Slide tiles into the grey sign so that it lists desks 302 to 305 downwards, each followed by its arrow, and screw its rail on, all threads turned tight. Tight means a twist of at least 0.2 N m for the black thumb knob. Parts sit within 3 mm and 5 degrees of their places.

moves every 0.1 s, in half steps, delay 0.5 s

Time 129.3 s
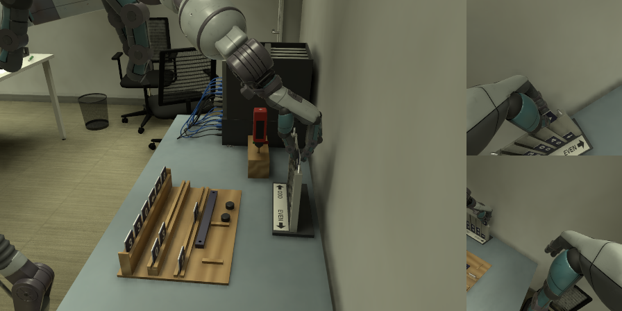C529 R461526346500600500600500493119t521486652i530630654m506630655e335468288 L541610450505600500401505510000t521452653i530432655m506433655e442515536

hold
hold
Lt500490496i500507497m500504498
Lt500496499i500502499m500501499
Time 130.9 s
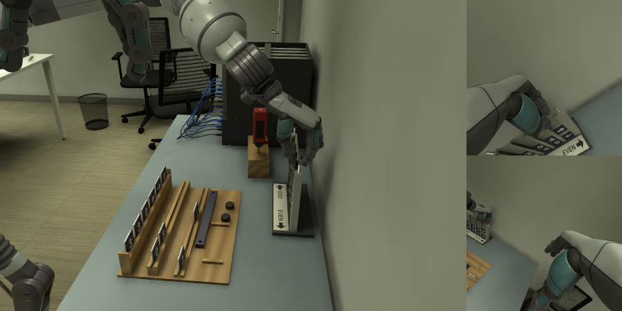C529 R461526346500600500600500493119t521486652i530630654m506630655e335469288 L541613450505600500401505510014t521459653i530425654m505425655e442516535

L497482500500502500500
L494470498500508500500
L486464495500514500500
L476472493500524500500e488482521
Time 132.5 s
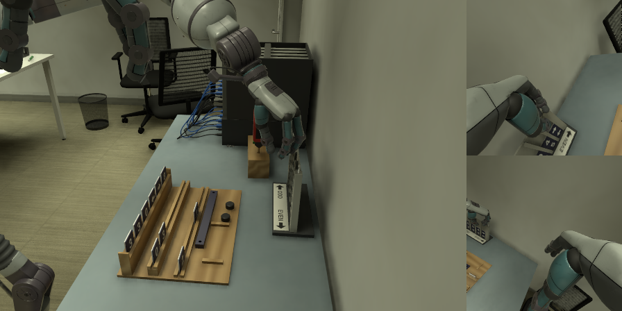C529 R461526346500600500600500494119t521486652i530630654m506630655e335469288 L526604446506600499421505562015t521460653i530425654m505424655e436512547

L464514489500538503500
L466512489502538501500
L465514490502538501500
L464518492502538501500
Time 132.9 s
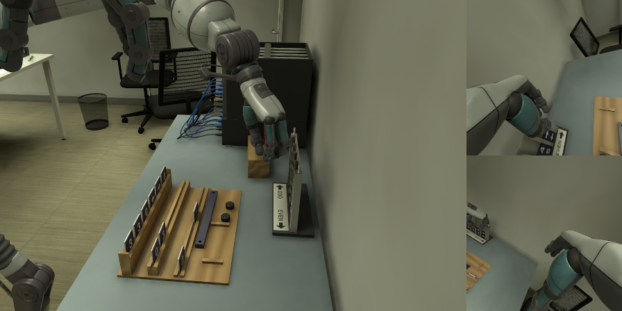C529 R461525346500600500600500494119t521486652i530630654m506630655e334468288 L518604443505600498445505583015t521460653i530425654m505424655e434518552

L465518490500538503500e505536496
L465518490500538503500e507530493
L465516487502538501500e507530490
L465518487502538501500e506528487
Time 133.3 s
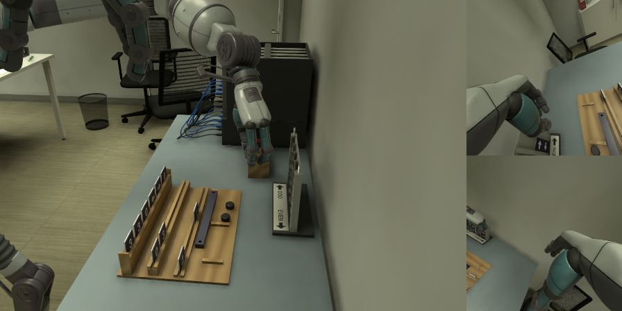C529 R461526346500600500600500493119t521486652i530630654m506630655e335468288 L510607441504600498470503595015t521460653i530425654m505424655e434528554

L465514487502538501500e509522484
L464520489502538501500e510524482
L465520490502538501500e511522481
L466516489502536501500e511518478
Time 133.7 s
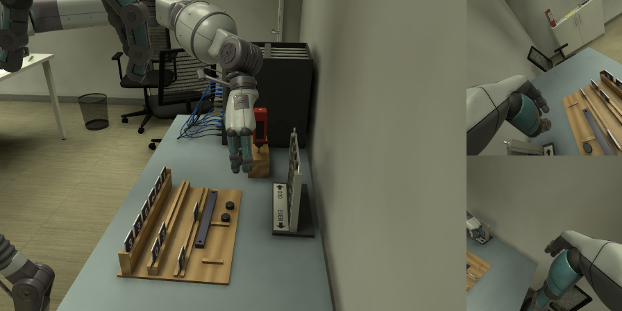C529 R461526346500600500600500493119t521486652i530630654m506630655e335469288 L502611439503600497499503600015t521460653i530425654m505424655e436535553

L464518489502536501500e512518476
L465516487502538501500e511514474
L464520489502538501500e512516472
L466516489502538501500e513512470
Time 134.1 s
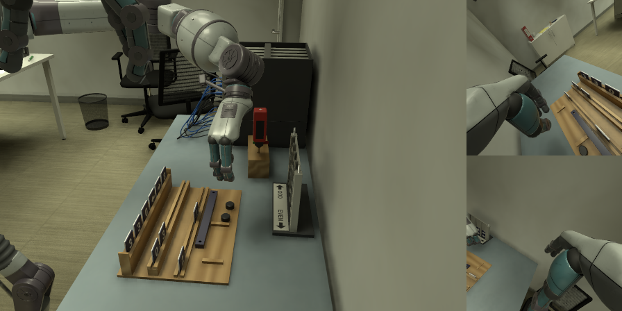C529 R461526346500600500600500493119t521486652i530630654m506630655e335469288 L495614437503600497523502597015t521460653i530425654m505424655e437539550

L465518487503538502500
L464518489502538501500
L465516487503536500500
L465516490503536500500e513504468
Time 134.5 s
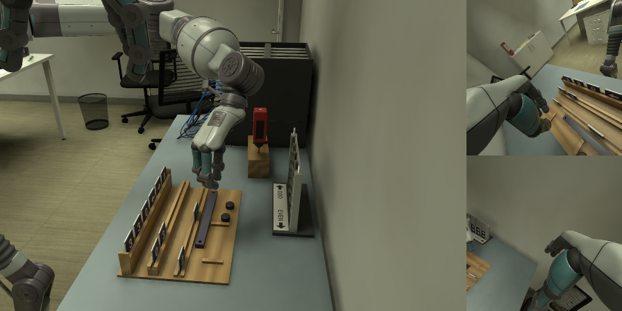C529 R461526346500600500600500493119t521486652i530630654m506630655e334468288 L487618434502600497552502585015t521460653i530425654m505424655e440544545

L464516489502538501500e514502466
L465516487502538501500
L465518487502538501500
L466516489503538500500
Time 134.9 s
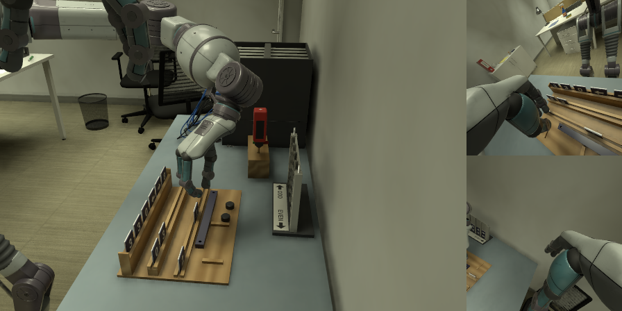C529 R461526346500600500600500493119t521486652i530630654m506630655e335469288 L479622432501600498574501567015t521460653i530425654m505424655e442547539

L465518490503538500500e511504464
L464518489502536501500e511502464
L465520487502536501500e511504464
L465524487503538500500e509508462
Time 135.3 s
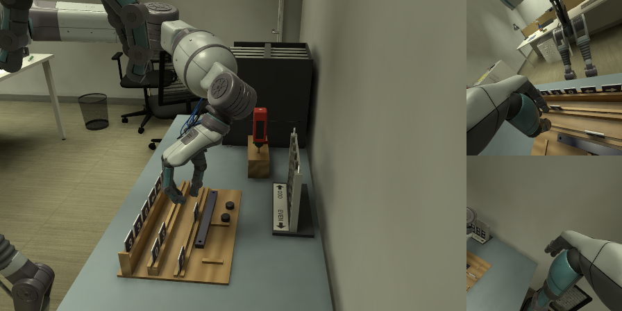C529 R461526346500600500600500493119t521486652i530630654m506630655e335469288 L471625429500600498590501543015t521460653i530425654m505424655e445548532

L466526489503536500500e508510464
L470530491502530501500e506512467
L477538494502522501500e504516473
L489530495500512500500
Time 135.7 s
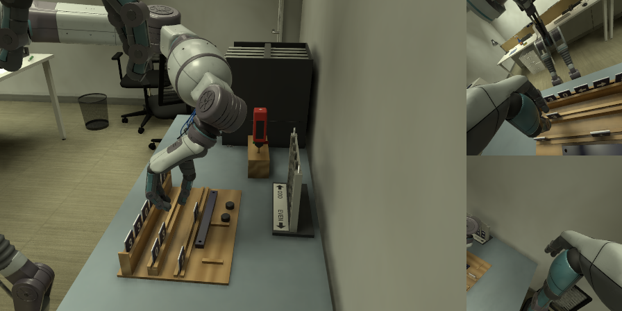C529 R461526346500600500600500493119t521486652i530630654m506630655e335469288 L464630427500600499599500517015t521460653i530425654m505424655e447549525

L496524499
L499514502
hold
hold
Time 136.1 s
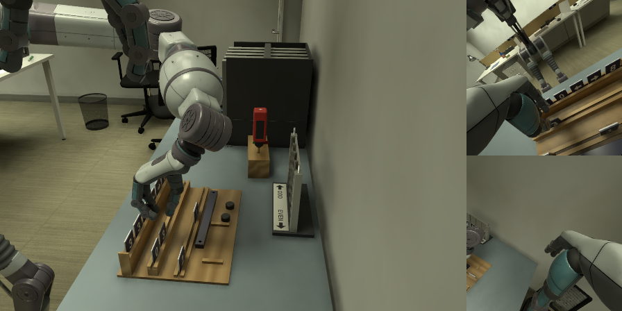C529 R461526346500600500600500493119t521486652i530630654m506630655e335469288 L458635425500600500600500496015t521460653i530425654m505424655e448551519

hold
L500506500501502498500
L502514501
L500526500
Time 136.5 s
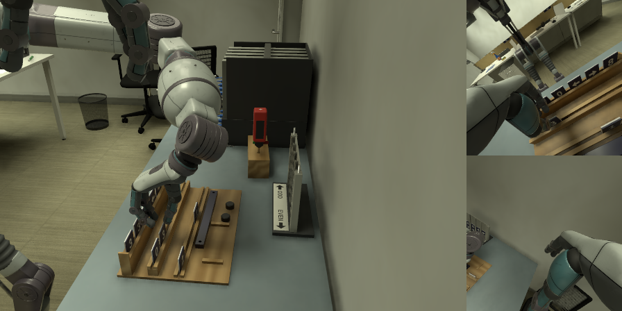C529 R461526346500600500600500493119t521486652i530630654m506630655e335469288 L457640425500600500600500493015t521460653i530425654m505424655e448554517

L500532500
L500530500
L502522501t500498500i500501500m500503500
L500514500t500494500i500505500m500506500
L500506500e502498497
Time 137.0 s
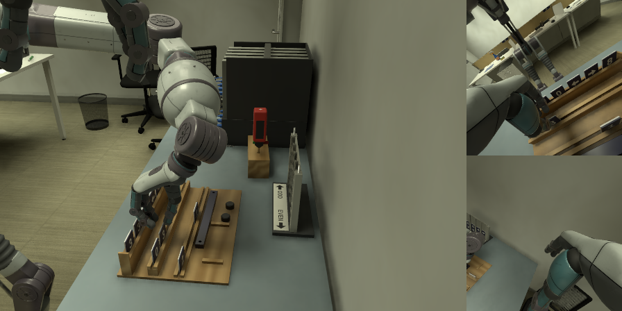C529 R461526346500600500600500493119t521486652i530630654m506630655e335469288 L457641425500600500600500492015t521460653i530425654m505424655e448554517

Lt500495500i500505500m500506499e502494497
Lt500495500i500505500m500506500
Lt500499500i500505500
Lt500498499i500501499m500501499
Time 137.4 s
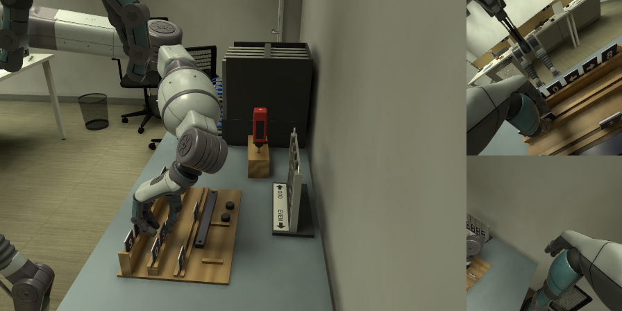C529 R461526346500600500600500493119t521486652i530630654m506630655e335469288 L457647425500600500600500492014t521459653i530425654m505425655e448558516

Lt501492497i500503498m501502498
L500492500t502486495i499505497m501503497
L502480501t502484495i499508497m501505498
L507462505499494502500t502486495m500505497
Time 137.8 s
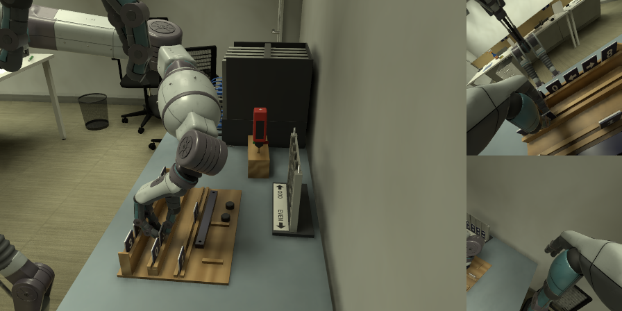C529 R461526346500600500600500493119t521486652i530630654m506630655e334469288 L457648425501600500600499492003t521454654i530430655m505431655e448558516

L513452509499486502500i500509497
L523454516500476500500t501487496e496474534
L530462523500468500500e493476541
L538468526499464502500e491482545
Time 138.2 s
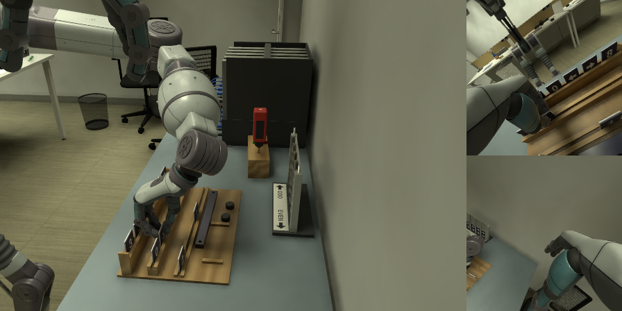C529 R461526346500600500600500493119t521486652i530630654m506630655e335469288 L457647425500600500600500492000t521452653i530431654m506432655e448557516

L538474526499462502500
L538474526498462499500
L538474526498462499500
L536476528498462499500e485488546
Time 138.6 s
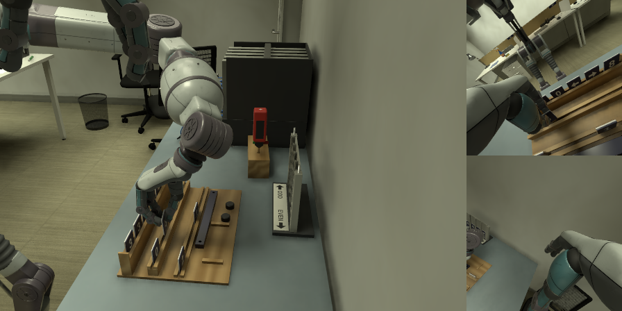C529 R461526346500600500600500493119t521486652i530630654m506630655e335469288 L460637428500600500600500505000t521452653i530432654m506432654e447552523

L535478527497462500500e486486544
L536476525497462500500
L538478526500462500500
L538476526498462499500
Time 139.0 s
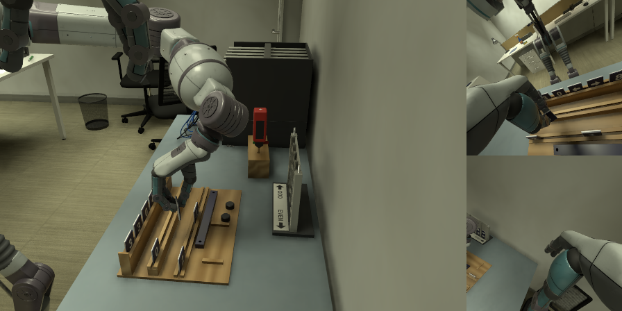C529 R461526346500600500600500494119t521486652i530630654m506630655e335469288 L468631433500600499595500532000t521452653i530432654m506432654e444550533

L535476527498462499500e481486541
L535476527498462499500e481484538
L536474525498462499500e482484536
L536478528497462500500e482486536
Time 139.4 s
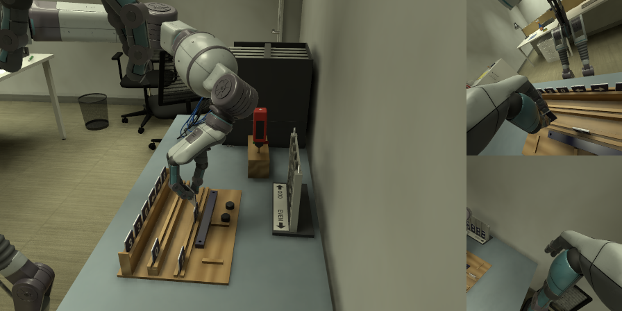C529 R461526346500600500600500494119t521486652i530630654m506630655e334469288 L476626439500600499582501558000t521452653i530432654m506432654e441548542

L536478525497462500500
L538474526498462499500
L535476527500464500500
L535476527498464499500
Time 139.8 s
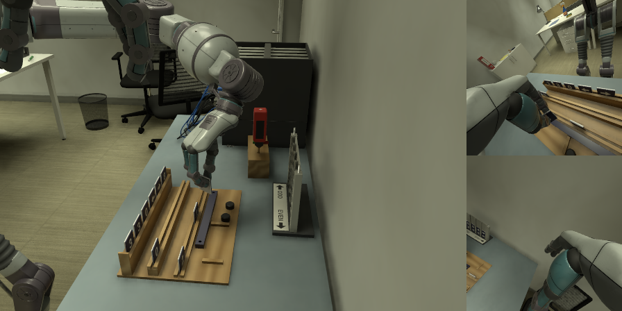C529 R461525346500600500600500493119t521486652i530630654m506630655e334469288 L484621444501600499562501579000t521452653i530432654m506432654e437544550

L536476525498462499500e483478527
L536478525498462499500
L536476525498462499500
L536476525498462499500
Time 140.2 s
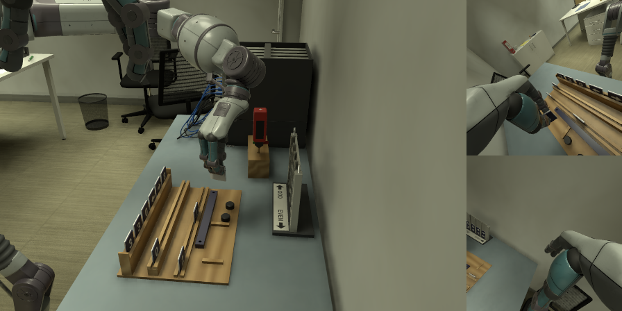C529 R461526346500600500600500494119t521486652i530630654m506630655e335469288 L492616450501600498537502593000t521452653i530432654m506432654e433542557

L538476526498462499500e482472522
L536476528498462499500
L536476525501462498500
L534478524500462500500
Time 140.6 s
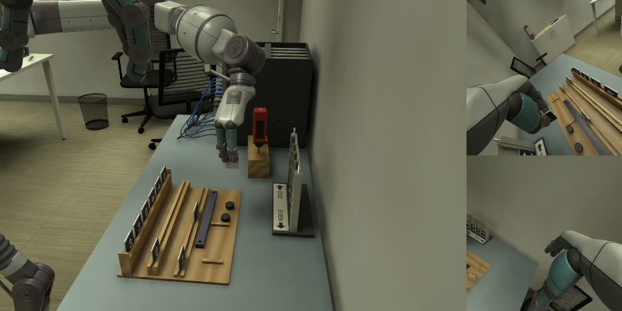C529 R461526346500600500600500493119t521486652i530630654m506630655e335469288 L500611456501600498510502599000t521452653i530432654m506432654e429538563

L536480525498462499500
L536482525498462499500e491470509
L536484525498464499500e491462506
L536484525500464497500e493466503
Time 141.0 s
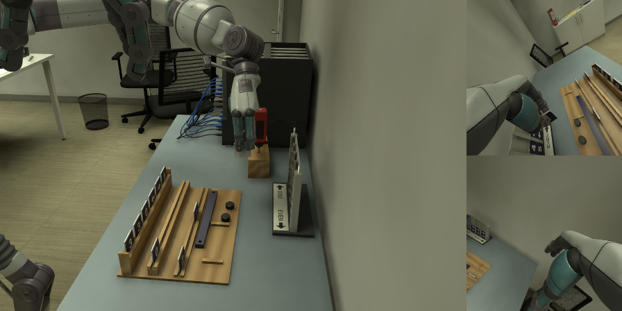C529 R461526346500600500600500493119t521486652i530630654m506630655e335469288 L508606461502600497481503598000t521452653i530432654m506432654e426532566

L536486525501462498500e496468499
L536494525500462500500e497470498
L536496525498462499500
L538496526500462497500
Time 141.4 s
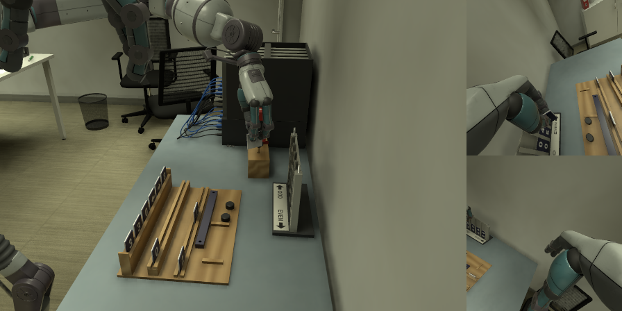C529 R461526346500600500600500493119t521486652i530630654m506630655e335469288 L516602467502600497455503589000t521452653i530432654m506432654e424526568

L536500525501462498500
L536500525500462500500
L536500525500462500500e507474483
L536500525501462498500
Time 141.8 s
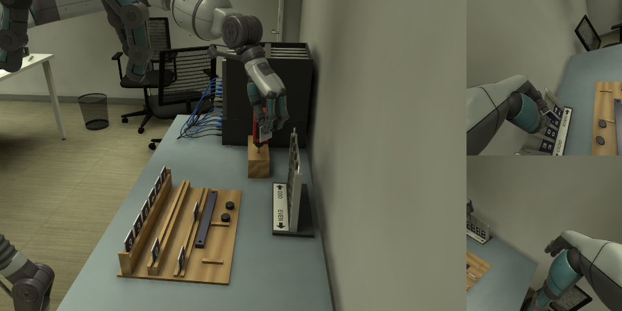C529 R461526346500600500600500493119t521486652i530630654m506630655e335469288 L524599472503600498432504573000t521452653i530432654m506432654e423520568

L537500524501462498500
L536504525500462500500
L536508525500464500500
L531512522501468498500e515498479
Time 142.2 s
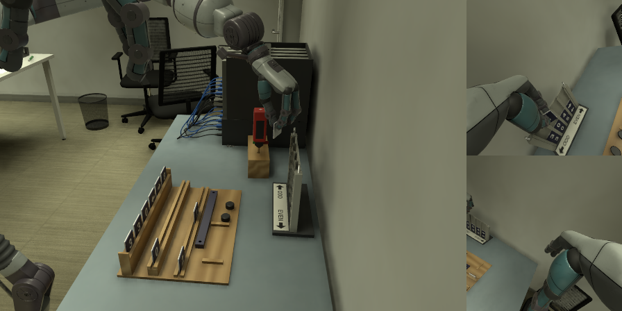C529 R461526346500600500600500493119t521486652i530630654m506630655e335469288 L530599477503600498416504554000t521452653i530432654m506432654e424516566

L525518517501472498500e516498477
L515522510501482498500
L508524503
L502518501500498500500
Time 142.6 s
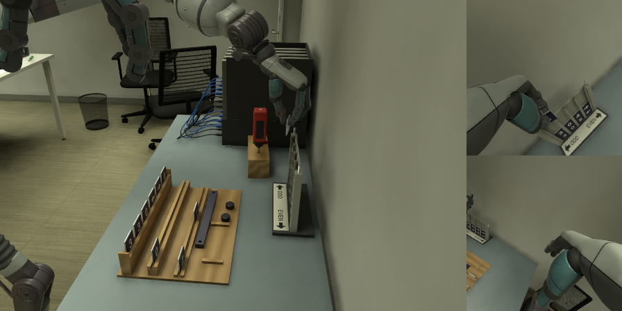C529 R461526346500600500600500493119t521486652i530630654m506630655e335469288 L539600484504600499403504525000t521452653i530432654m506432654e427513561

L502510501
hold
hold
hold
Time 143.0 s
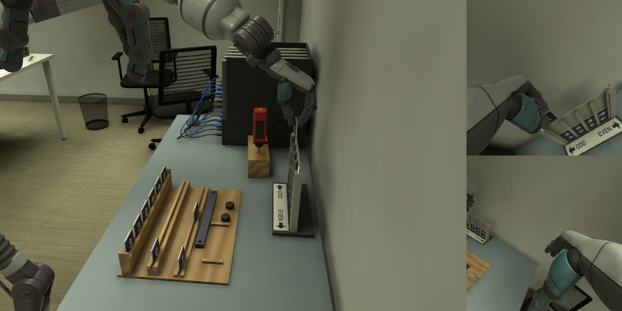C529 R461526346500600500600500493119t521486652i530630654m506630655e335469288 L544603487504600500400504508000t521452653i530432654m506432654e430514558

L499502502499504502500
L498506503496506502500
L498512503
L499514502
